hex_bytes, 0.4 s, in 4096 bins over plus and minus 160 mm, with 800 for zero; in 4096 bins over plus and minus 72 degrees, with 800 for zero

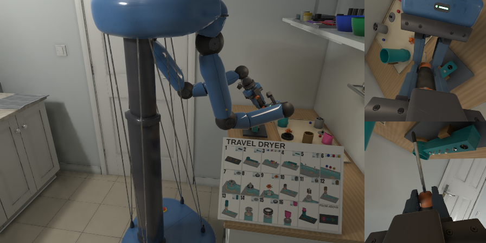R 466 559 1386, -19 34 92, -77 53 -36, 26. L 446 533 1390, 56 83 0, -77 52 -37, 31. Base. Camera 1547, 0 42 91, 100 0 0

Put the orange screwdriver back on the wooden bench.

7FD7FE804800800800FFC7FC8057FF800800800666800800800
